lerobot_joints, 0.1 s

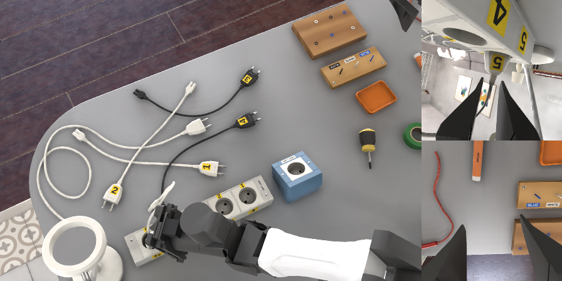R joints 0 24 75 80 88 3, 397 -293 122, 1 3 -100, 4 100 3, 75. L joints -29 -12 145 -15 95 5, 384 495 85, 72 51 -47, -59 80 -3, 24. Camera 142 584 1082, 30 -28 -91, -63 -77 3
{"right_j1.pos": 0.1, "right_j2.pos": 23.9, "right_j3.pos": 75.2, "right_j4.pos": 80.2, "right_j5.pos": 88.3, "right_j6.pos": 2.5, "right_grip.pos": 100, "left_j1.pos": -29.2, "left_j2.pos": -12.2, "left_j3.pos": 145.3, "left_j4.pos": -14.7, "left_j5.pos": 95.5, "left_j6.pos": 5.2, "left_grip.pos": 31}

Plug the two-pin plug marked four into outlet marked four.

{"right_j1.pos": 0.1, "right_j2.pos": 23.9, "right_j3.pos": 75.2, "right_j4.pos": 80.2, "right_j5.pos": 88.3, "right_j6.pos": 2.5, "right_grip.pos": 100, "left_j1.pos": -29.2, "left_j2.pos": -12.3, "left_j3.pos": 145.3, "left_j4.pos": -14.4, "left_j5.pos": 95.5, "left_j6.pos": 5.2, "left_grip.pos": 31}
